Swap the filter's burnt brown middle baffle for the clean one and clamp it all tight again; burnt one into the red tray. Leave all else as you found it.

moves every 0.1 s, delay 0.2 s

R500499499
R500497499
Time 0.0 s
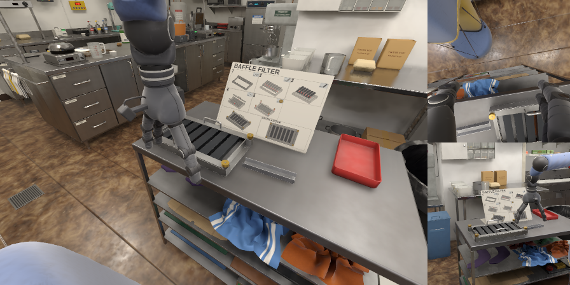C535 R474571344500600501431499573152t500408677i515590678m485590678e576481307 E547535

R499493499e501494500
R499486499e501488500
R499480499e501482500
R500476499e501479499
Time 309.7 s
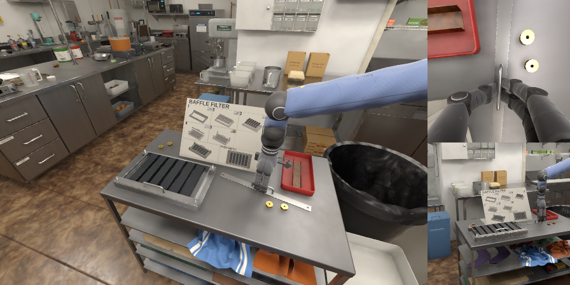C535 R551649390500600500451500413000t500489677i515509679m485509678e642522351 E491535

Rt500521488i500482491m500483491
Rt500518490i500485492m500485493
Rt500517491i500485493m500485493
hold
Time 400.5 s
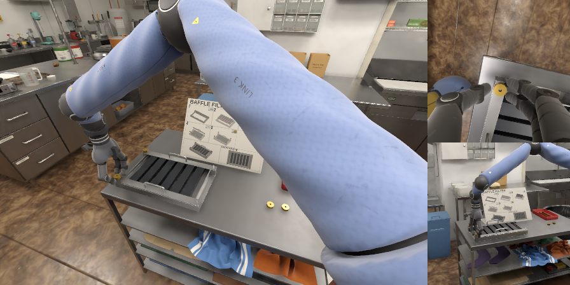C535 R397642395500600500516500599030t500473677i515525678m485525678e490503357 E491535

hold
hold
R501499500t500506499i500495500m500496500
R501499501
Rt500506500i500495500m500496500
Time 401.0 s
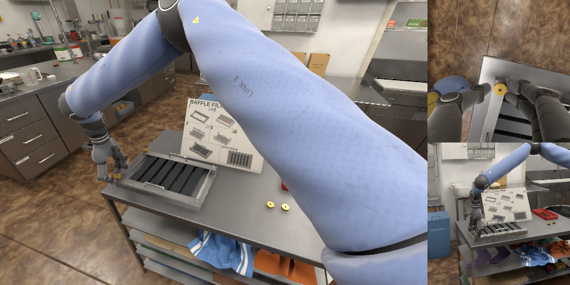C535 R397642395500600500516500599030t500473677i515525678m485525678e490502357 E491535

Rt500505500i500495500m500496500
Rt500499500i500495500m500496500
Ri500495500m500496501
Ri500495500m500496501
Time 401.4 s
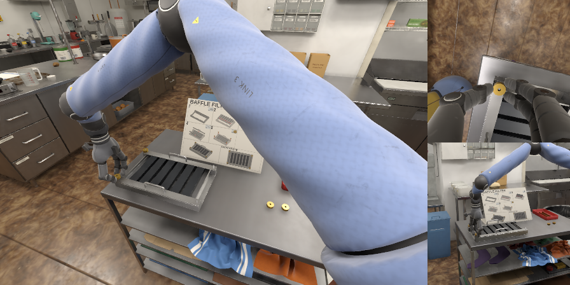C535 R397642396500600500516500599018t500479677i515519678m485520678e490503357 E491535

Ri500499500m500495500
Rm500494500
Rt500502499i500497499m500498499
Rt500506498i500494498m500495498
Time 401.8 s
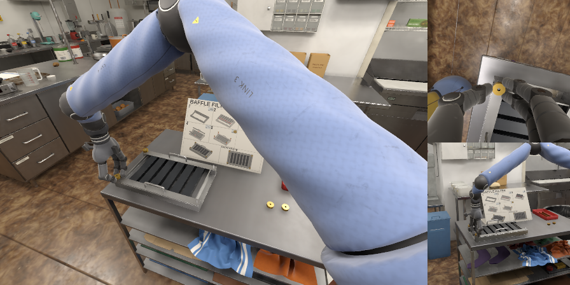C535 R397642396500600500516500599016t500477676i515516678m485516679e490502357 E491535

Rt500507498i500493498m500494497
R500499499500501500500
R500499499500506500500
R500500499500515500500t500506498
R500501499500529500500e509525516
R500501499500542500500i500494498m500494498e513533521
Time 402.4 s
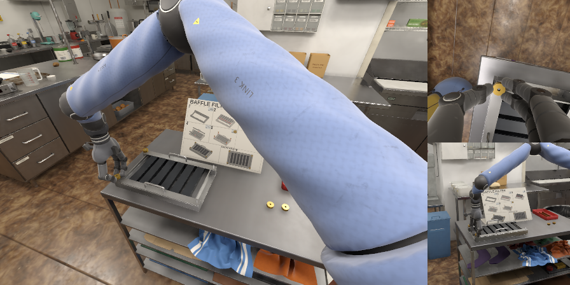C535 R397642396500600500525500597014t500478676i515515678m485515678e491504358 E491535

R500501499500550500500t500507497m500493497
R499500498500554500500t500508497i500493497
R499501498500556500500t500509497i500493497m500493497
R499501498500554500500
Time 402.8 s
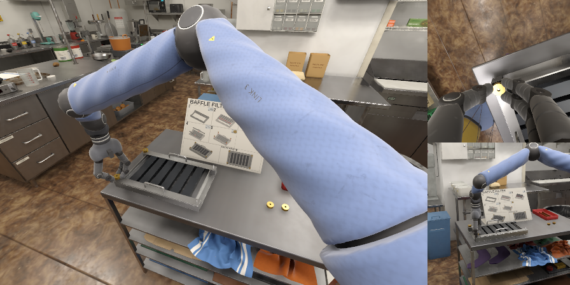C535 R397642396500600500580500559014t500478676i515514678m485515678e496515366 E491535

R499500498500552499500e501520506
R499500498500547499500
R499500498500547500500
R499500498500549500500
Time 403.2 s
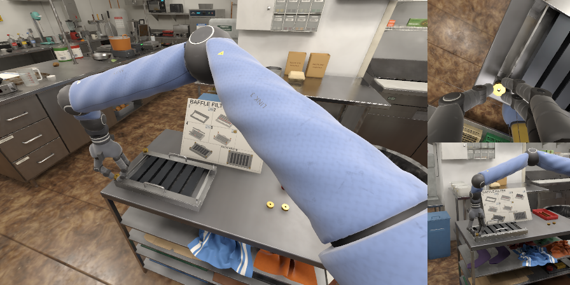C535 R397642396500600500599500490014t500478676i515515678m485515678e498523369 E491535

R499500498500552500500e500521505
R498500498500554500500
R498500498500554500500
R498500497500553500500
